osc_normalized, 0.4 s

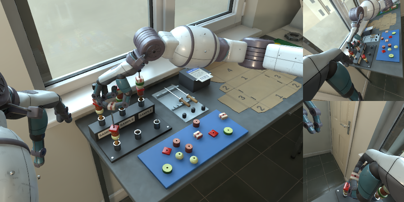R 772 137 1006, -16 29 -94, 88 48 0, 10, tips 25 36 133, 27 78 135, 9 55 79. L 693 384 1117, 0 0 -100, -54 84 0, 119, tips 22 14 152, 30 -130 154, 6 -130 154. Base. Camera 207 548 1576, 53 -57 -62, -75 -66 -3

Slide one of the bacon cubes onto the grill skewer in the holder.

[-0.039, 0.063, -0.038, 0.000, 0.000, 0.000, 1.00, 0.000, 0.000, 0.000, 0.000, 0.000, 0.000, 0.000, 0.000, 0.000, 0.000, 0.000, 0.000, 0.000, 0.000, 0.000, -1.00, 0.000, 0.000, 0.000, 0.000, 0.000, 0.000, 0.000, 0.000, 0.000, 0.000, 0.000, 0.000]
